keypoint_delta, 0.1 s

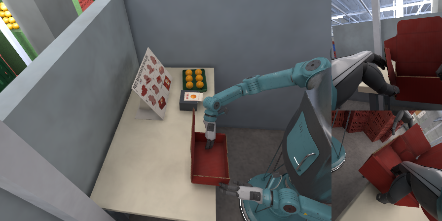R 142 931 596, -10 99 8, -13 7 -99, 51, tips 15 14 124, 21 81 125, 4 80 125. L 188 872 334, -55 59 59, 83 47 31, 69, tips 16 -4 124, 21 -89 125, 4 -89 125. Base. Camera 952, -7 74 67, 100 10 0

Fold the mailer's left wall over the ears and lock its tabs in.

R500515499503495514501502506t500499500i500505501m500500500 L500493529481508479495501484t500500500i501500500m500500500 B500500500
